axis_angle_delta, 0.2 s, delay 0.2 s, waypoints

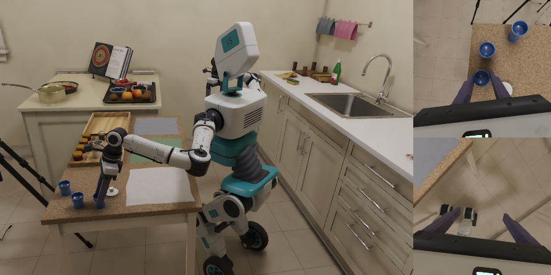R 362 -250 140, 0 0 -100, 0 -100 0, 128. L 153 730 44, 16 30 -94, 88 -47 0, 47. Base. Camera -699 1171 744, 56 -71 -44, -77 -63 4

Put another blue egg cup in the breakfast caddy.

right position: 0.0 0.0 0.0
left position: 0.0 0.1 0.0; rotation: -0.16 0.44 -0.89 0.3; gripper: 4.0
base: 0.0 0.0 0.0
